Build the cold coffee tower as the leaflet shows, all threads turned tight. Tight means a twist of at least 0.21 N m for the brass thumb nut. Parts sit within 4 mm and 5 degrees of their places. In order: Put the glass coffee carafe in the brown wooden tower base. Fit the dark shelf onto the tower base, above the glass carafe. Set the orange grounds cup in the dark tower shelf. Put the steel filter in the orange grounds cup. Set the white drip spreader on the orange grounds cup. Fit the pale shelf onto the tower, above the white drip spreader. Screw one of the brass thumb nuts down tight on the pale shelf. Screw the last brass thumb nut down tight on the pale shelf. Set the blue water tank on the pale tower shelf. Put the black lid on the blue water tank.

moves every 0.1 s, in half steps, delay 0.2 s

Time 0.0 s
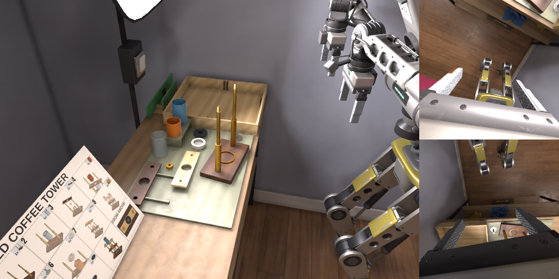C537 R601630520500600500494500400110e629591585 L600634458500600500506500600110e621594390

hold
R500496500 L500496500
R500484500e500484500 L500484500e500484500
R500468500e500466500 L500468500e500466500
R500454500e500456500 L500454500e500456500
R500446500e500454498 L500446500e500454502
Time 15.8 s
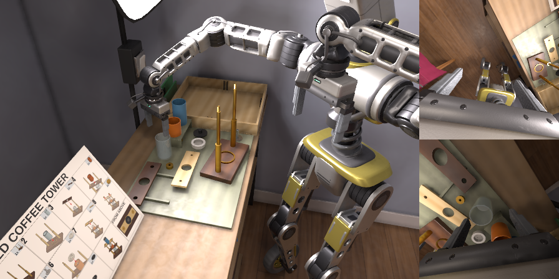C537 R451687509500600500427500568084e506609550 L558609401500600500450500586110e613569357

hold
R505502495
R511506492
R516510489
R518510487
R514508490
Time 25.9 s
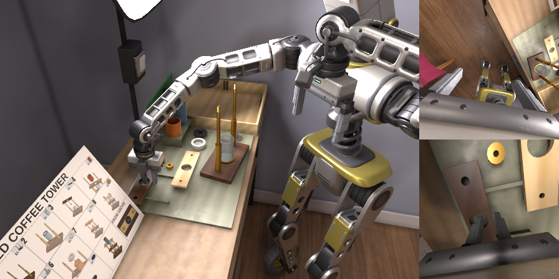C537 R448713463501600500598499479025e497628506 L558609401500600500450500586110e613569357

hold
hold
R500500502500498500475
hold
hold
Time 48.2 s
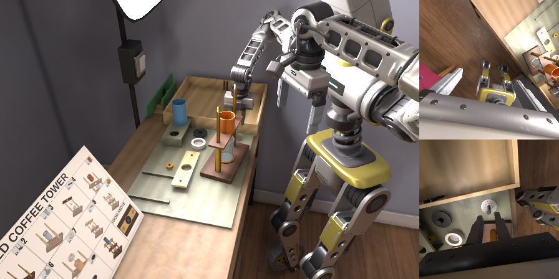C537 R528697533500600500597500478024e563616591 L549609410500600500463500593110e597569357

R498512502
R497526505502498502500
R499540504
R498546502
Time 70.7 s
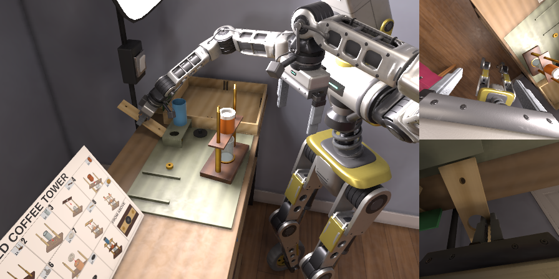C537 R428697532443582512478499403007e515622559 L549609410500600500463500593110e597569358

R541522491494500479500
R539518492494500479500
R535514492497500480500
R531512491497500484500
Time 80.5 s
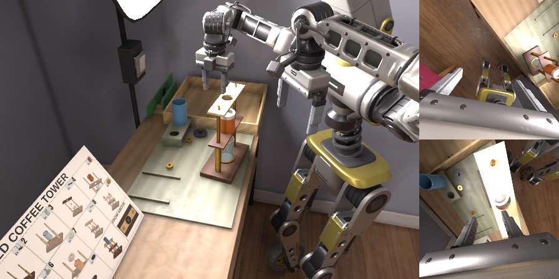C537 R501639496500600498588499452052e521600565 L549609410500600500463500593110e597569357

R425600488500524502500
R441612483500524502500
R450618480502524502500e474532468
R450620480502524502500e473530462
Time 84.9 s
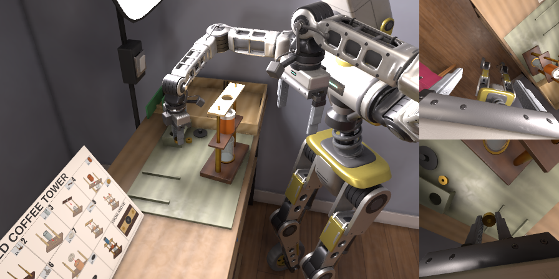C537 R474677486500600500552500414026e509610549 L549609410500600500463500593110e597569357

R549382492
R555388489e509452503
R562394484e508452499
R573414476e505458493
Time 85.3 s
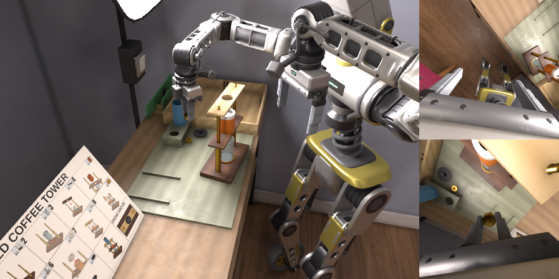C537 R485652485500600500552500414026e511601552 L549609410500600500463500593110e597569357

R578438469
R568460472500498500500
R553476477
R534486486
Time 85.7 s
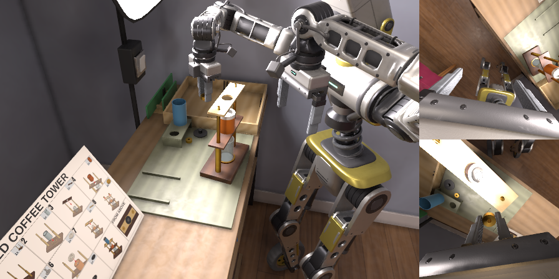C537 R500635480500600500552500415026e512593549 L549609410500600500463500593110e597569357

R519492493500500498500
R508496497
hold
hold
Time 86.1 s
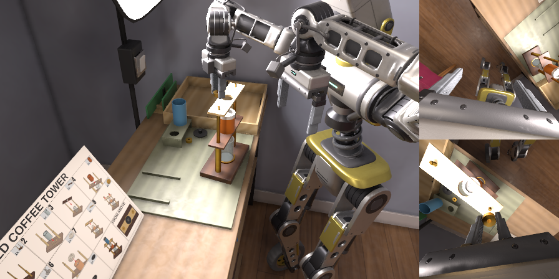C537 R507632477500600500552500415026e511592548 L549609410500600500463500593110e597569357

R500508500
R500520500
R500530500
R500534500
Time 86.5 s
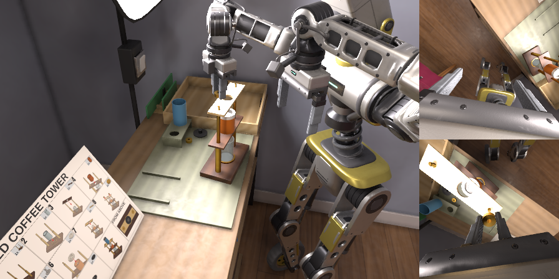C537 R507634477500600500552500415026e511593548 L549609410500600500463500593110e597569357

R500528500
R500518500
R500508500
R500502500
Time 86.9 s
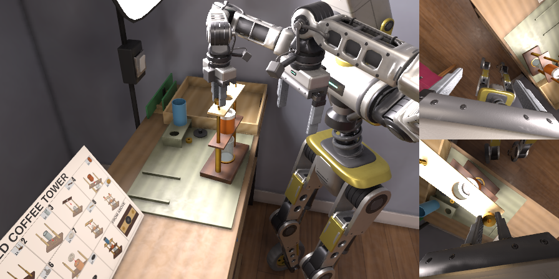C537 R507640477500600500552500415026e511595548 L549609410500600500463500593110e597569357

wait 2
R500504500
R500508500
R500510500
R500508500
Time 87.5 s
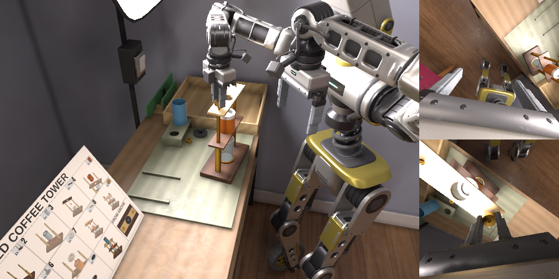C537 R507641477500600500552500415026e511596548 L549609410500600500463500593110e597569357

hold
R500502500
hold
hold
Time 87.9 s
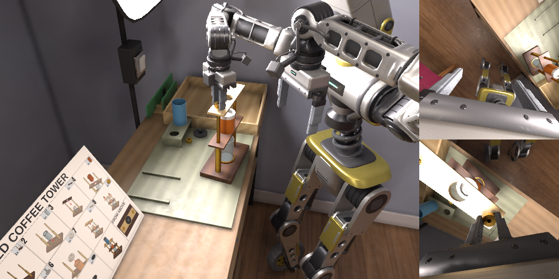C537 R507642477500600500552500415026e511596549 L549609410500600500463500593110e597569357

R500502500500506500500
R500506500500520500500
R500506500500556500500e502492502
R500504500500592500500
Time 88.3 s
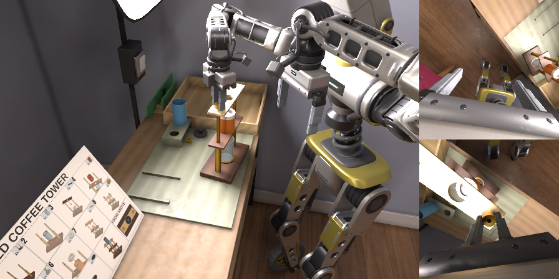C537 R507643477500600500547500412026e511597549 L549609410500600500463500593110e597569357

R500504500500610500500
R500504500500614500500e504490501
R500504500500616502500
R500504500500616500500
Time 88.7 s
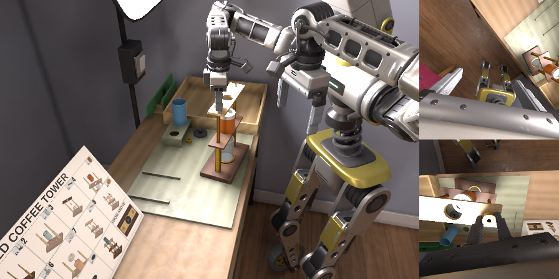C537 R507643477500600499475500403026e511594549 L549609409500600500463500593110e597569357

R500504500500616500500e504486501
R500504500500616500500
R500504502500614500500
R500504502502614500500e506484499
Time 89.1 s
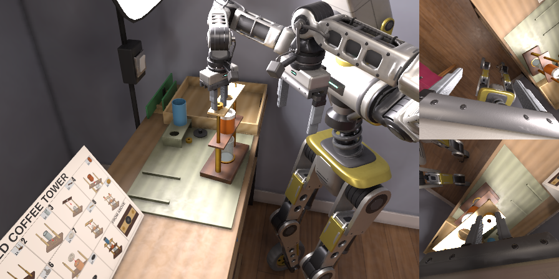C537 R507643477500600499416499445026e512592549 L549609410500600500463500593110e597569357

R500504502502616500500
R500504502500616500500
R500504502500614500500
R502504502502614500500e504486497
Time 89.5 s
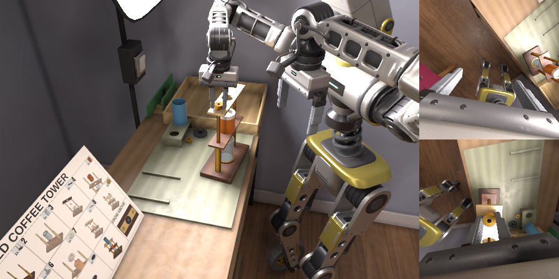C537 R507643477500600499403500526026e513589549 L549609409500600500463500593110e597569357

R502504502502614500500
R502504502502614500500e506482497
R502504502502614500500
R502504502500616500500
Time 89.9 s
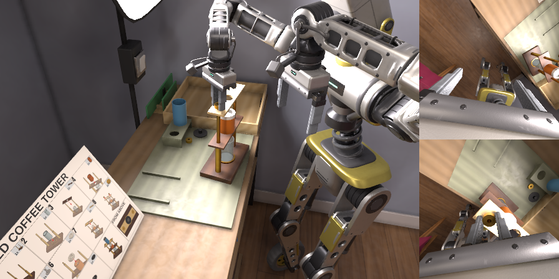C537 R507643477499600500464500593026e514586549 L549609410500600500463500593110e597569357

R502504500500616500500e508482497
R502504500502614498500
R502504500500614498500
R502504500500616500500e508480497
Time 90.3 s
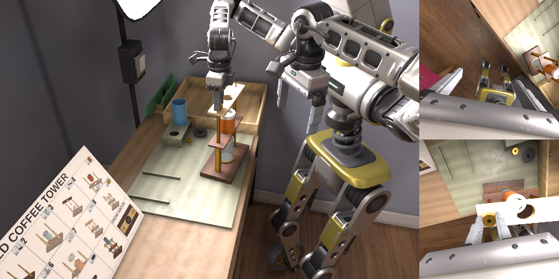C537 R507643477500600500546500589026e516582548 L549609410500600500463500593110e597569357

R502504500500616500500
R502504500500606500500
R502504500500568500500
hold
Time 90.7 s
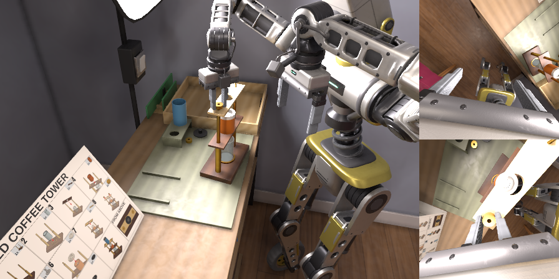C537 R507643477499600500596501527026e517578548 L549609410500600500463500593110e597569357

hold
hold
R502504498500486500510
R502504498500464500500
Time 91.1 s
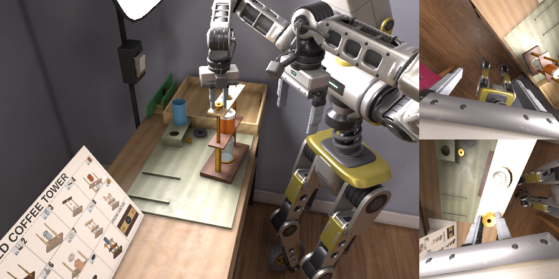C537 R507643477500600500599500516026e518578548 L549609410500600500463500593110e597569357

R500502500500428500500e496508501
R500500500500398500500
R500500500500382500500
R500500500500380500500
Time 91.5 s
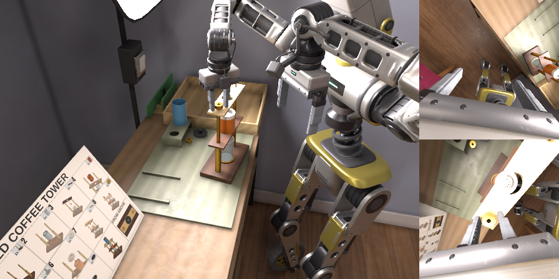C537 R507644477500600500586500551036e517579548 L549609409500600500463500593110e597569357

R500500500500380500500e494516501
R500500500500378500500
R500500500500378500500
R498500500500380500500e494514501
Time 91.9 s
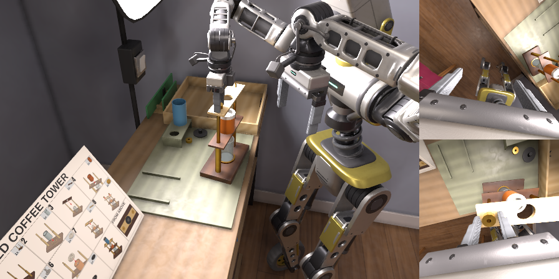C537 R507644477500600500503500600036e515584549 L549609409500600500463500593110e597569357

R500500500500380500500
R500500500500378500500
R500502500500378500500e494514501
R500500500500380500500
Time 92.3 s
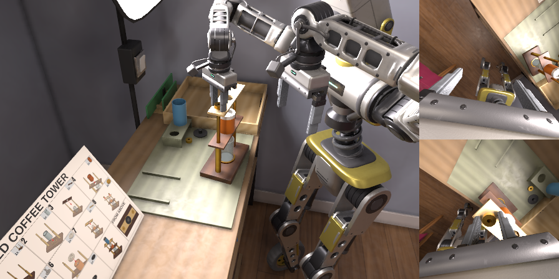C537 R507644477500600500424500565036e513588549 L549609410500600500463500593110e597569357

R500500500500380498500
R500500500500378498500
R500500500500378500500e498508500
R500500500500380500500
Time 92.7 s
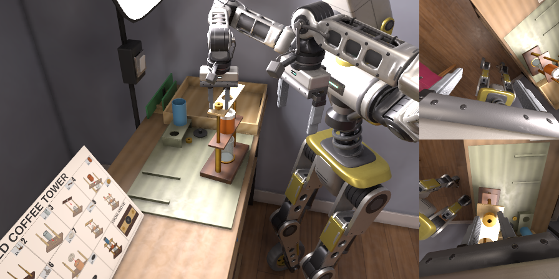C537 R507644477500600500402500482036e512591549 L549609410500600500463500593110e597569357

R500500500500380500500
R500500500500378500500
R500500500500378500500e496512501
R500500500500380500500
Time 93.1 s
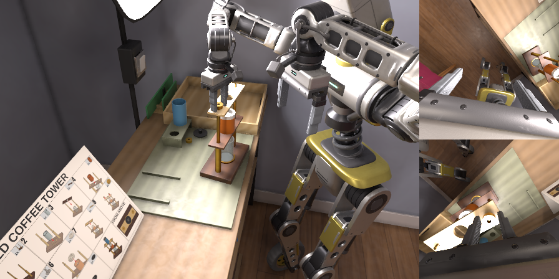C537 R507643477500600500453500412036e511594549 L549609410500600500463500593110e597569357

R500500500500380500500e498508500
R500502500500378498500
R500500500500378498500
R500500500500388500500e498508498
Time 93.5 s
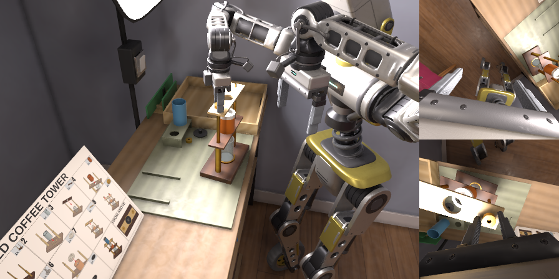C537 R507644477500600500528500404036e511596549 L549609410500600500463500593110e597569357

R500500500500428500500
hold
R500500500500496500500
hold
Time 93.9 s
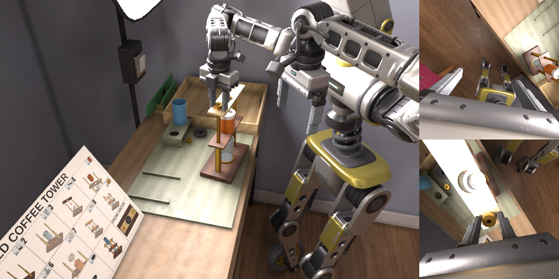C537 R507644477500600500581500441036e510598549 L549609410500600500463500593110e597569358

R500500500500504500464
R500500500500516500500
R500500500500536500500
R500500500500572500500
R500500500500602500500
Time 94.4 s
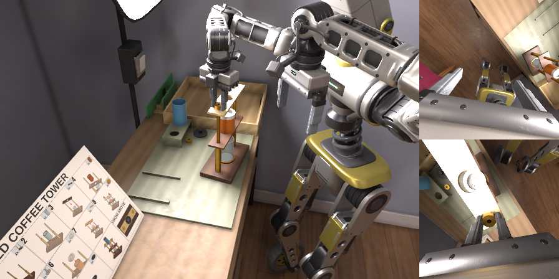C537 R507644477500600500576500435026e510597549 L549609410500600500463500593110e597569358

R500500500500618500500e504484499
R500500500500620500500
R500500500502620500500
R500500500502622500500e504486499
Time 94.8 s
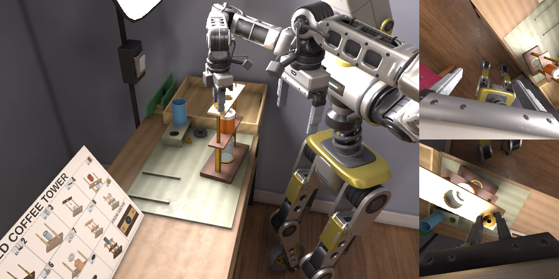C537 R507644477500600499511499401026e511595549 L549609410500600500463500593110e597569357

R500500500500622500500
R500500500502622500500
R500500500502622500500e504484499
R500500500500622500500
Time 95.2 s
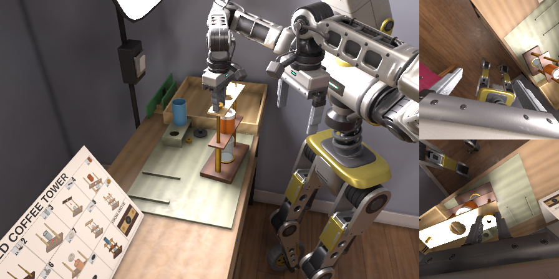C537 R507644477500600499430500429026e512593549 L549609409500600500463500593110e597569357

R500500500500620500500
R500500502500620500500e506484499
R500500502502622500500
R500500500502622500500
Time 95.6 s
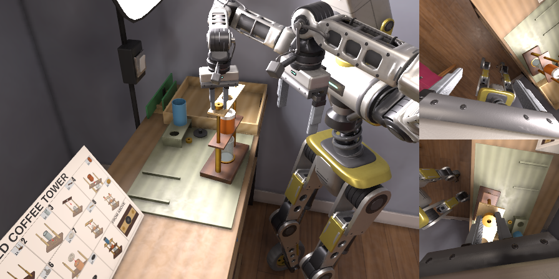C537 R507644477500600499401500510026e513589549 L549609410500600500463500593110e597569357

R502500500500620500500
R502500500500620500500e506482499
R502500500502622500500
R502500500502622500500
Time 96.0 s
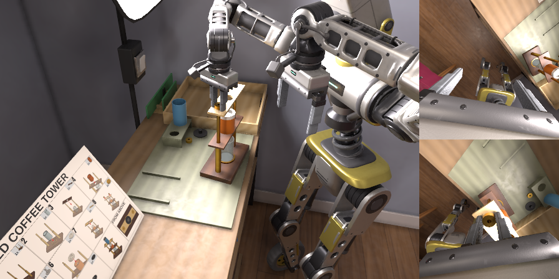C537 R507644477500600499446500584026e514586549 L549609410500600500463500593110e597569357

R502500500500622500500e510478496
R502500500502620500500
R502500500502620500500
R502500500500622500500
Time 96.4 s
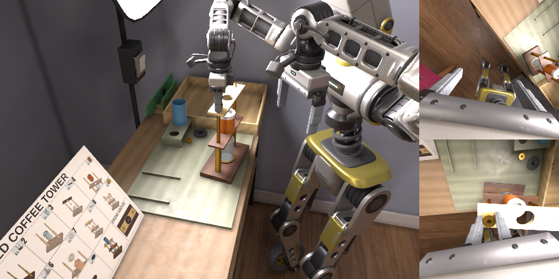C537 R507644477500600499521501598026e515583549 L549609410500600500463500593110e597569357

R502500500500622500500
R502500500500612500500e509478494
R502500500500572500500
hold
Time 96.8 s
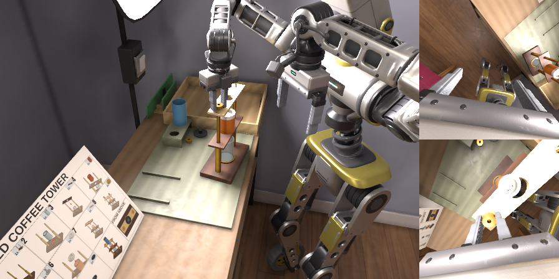C537 R507644477500600500589500545026e517580548 L549609410500600500463500593110e597569357

hold
hold
R502500500500484500510
R502500500500464500500
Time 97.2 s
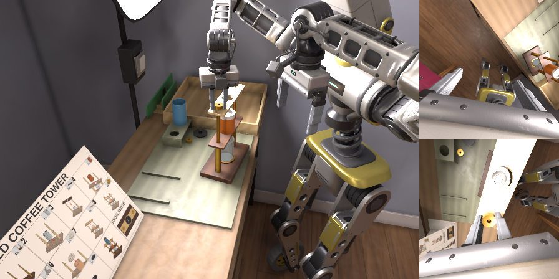C537 R507644477500600500599500515026e518578548 L549609410500600500463500593110e597569357

R500500500500430500500
R498500500500398500500
R498500500500382500500
R500500500500378500500e494514501
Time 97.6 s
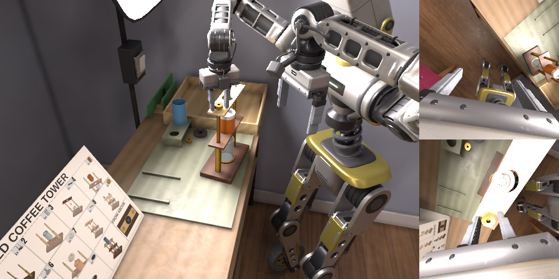C537 R507644477500600500587500550036e516581548 L549609409500600500463500593110e597569357

R500500500500378500500
R500500500500380500500
R498500500500380500500
R500500500500380500500e494514501
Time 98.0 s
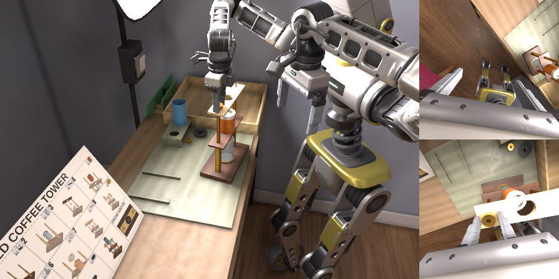C537 R507644477500600500515500599036e515585549 L549609409500600500463500593110e597569357

R500500500500378500500
R500500500500378500500
R500502500500380500500e496514501
R500500500500380500500
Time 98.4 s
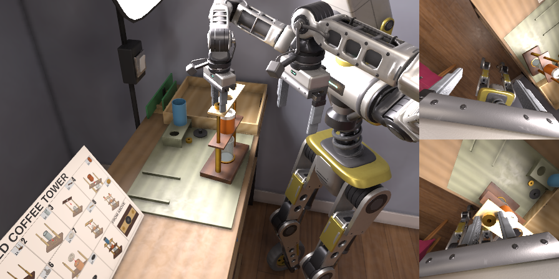C537 R507644477500600500432500574036e513588549 L549609410500600500463500593110e597569357

R500498500500378500500
R500500500500378498500e496512501
R500502500500380498500
R500500500500380500500
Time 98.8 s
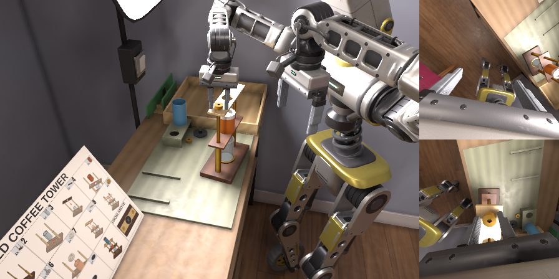C537 R507644477500600500400500494036e512591549 L549609409500600500463500593110e597569357

R500500500500378500500e496512501
R500500500500378500500
R500500500500380500500
R500500500500380500500e496512499
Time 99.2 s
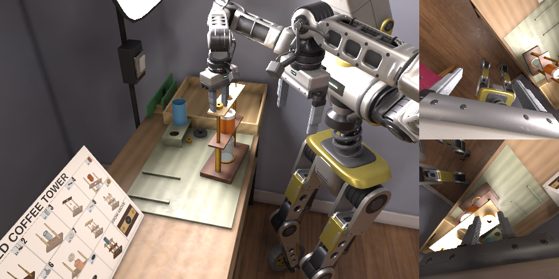C537 R507644477500600500442500418036e512594549 L549609410500600500463500593110e597569357

R500500500500378500500
R500500500500378500500e498508498
R500500500500380500500
R500500500500388500500
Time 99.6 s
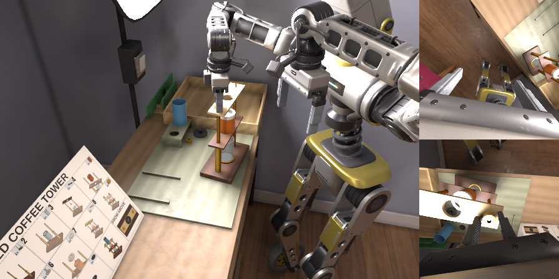C537 R507644477500600500528500404036e511596549 L549609410500600500463500593110e597569357

R500500500500428500500
hold
R500500500502496500500
hold
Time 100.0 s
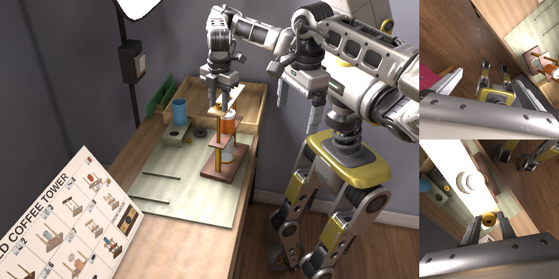C537 R507644477500600499580500440036e510598549 L549609410500600500463500593110e597569357

hold
R500500500500514500464
R500500500500532500500e503492504
R500500500498568500500
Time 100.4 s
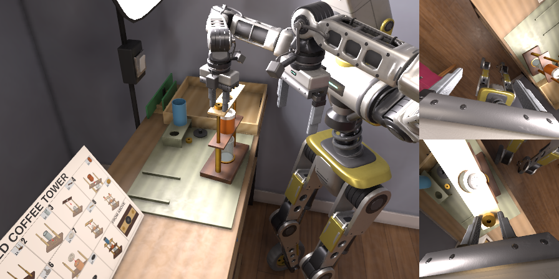C537 R507644477500600500580500440031e510598548 L549609410500600500463500593110e597569357

R500500500500602500500
R500500500500618500500e504486501
R500500500500620500500
R500500500500620500500
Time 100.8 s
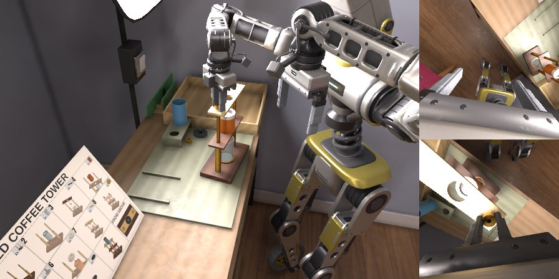C537 R507644477500600500535500406027e511596549 L549609410500600500463500593110e597569357

R500500500500622500500
R500500500500622500500e504484501
R500500500500622502500
R500500500500620502500
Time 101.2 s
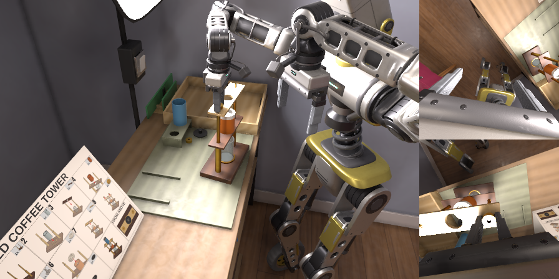C537 R507644477500600500448500414027e512594549 L549609410500600500463500593110e597569357

R500500500500620500500e506486499
R500500500500622500500
R500500500500622500500
R500500500500620500500e504486499
